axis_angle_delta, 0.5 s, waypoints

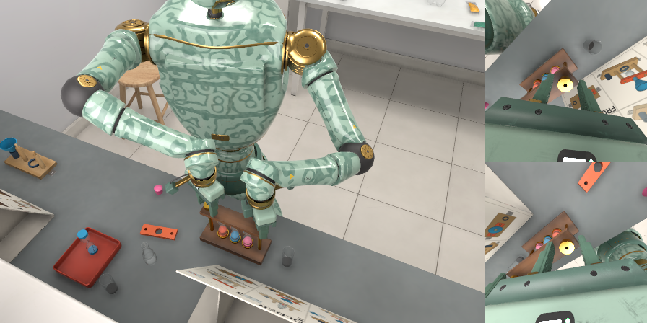R 427 17 149, 1 -1 -100, -65 -76 0, 46. L 469 169 148, 0 1 -100, 92 39 1, 46. Base. Camera 988 221 1002, -65 -12 -75, -15 99 -2

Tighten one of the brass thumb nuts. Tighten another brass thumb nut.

right position: 0.0 0.1 0.3; rotation: -0.01 0.01 1.00 39.3
left position: -0.1 -0.1 0.3; rotation: 0.00 -0.01 1.00 39.3
base: 0.0 0.0 0.0
